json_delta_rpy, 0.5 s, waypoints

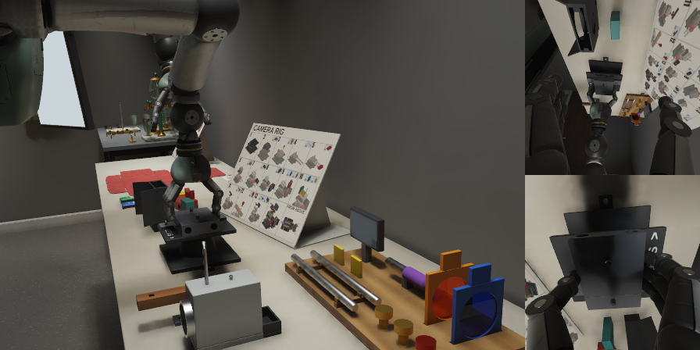R 416 82 83, 0 1 -100, -100 0 0, 81, tips 0 -52 145, 23 46 146, 0 46 146, -23 46 146. L 452 354 279, -1 -48 -88, 100 0 -1, 126, tips 0 76 145, 23 -74 147, 0 -74 147, -23 -74 147. Base. Camera 207 -990 406, 33 92 -21, 94 -35 -5

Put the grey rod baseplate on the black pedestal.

{"right": {"position": {"x": 0.3, "y": 0.5, "z": -2.1}, "rotation": {"roll": 0.1, "pitch": -0.1, "yaw": 0.0}, "grip": 0.67, "thumb": {"thumb_x": 0.0, "thumb_y": -1.2, "thumb_z": -0.1}, "index": {"index_x": 0.0, "index_y": 2.6, "index_z": -0.1}, "middle": {"middle_x": 0.0, "middle_y": 2.6, "middle_z": -0.1}, "ring": {"ring_x": 0.0, "ring_y": 2.6, "ring_z": -0.1}}, "left": {"position": {"x": -0.2, "y": 0.1, "z": 0.1}, "rotation": {"roll": 0.1, "pitch": 0.0, "yaw": 0.0}}, "base": {"forward": 0.0, "left": 0.2, "turn_left": 0.0}}
